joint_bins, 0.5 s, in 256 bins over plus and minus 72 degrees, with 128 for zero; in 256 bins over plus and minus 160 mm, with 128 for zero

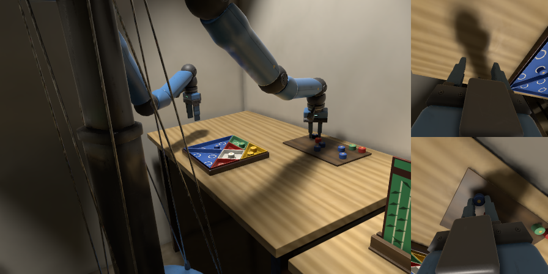R joints 13 41 40 5 -73 -26, 679 -337 28, 17 4 -98, 21 -98 0, 25. L joints 0 19 93 0 -112 -26, 542 219 108, 0 0 -100, -43 -90 0, 60. Torso joints 716. Base. Camera -586 -640 485, 77 55 -33, 55 -83 -9

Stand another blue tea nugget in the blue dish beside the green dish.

126 121 152 127 111 131 63 128 128 128 128 128 128 163 128 128 128 128
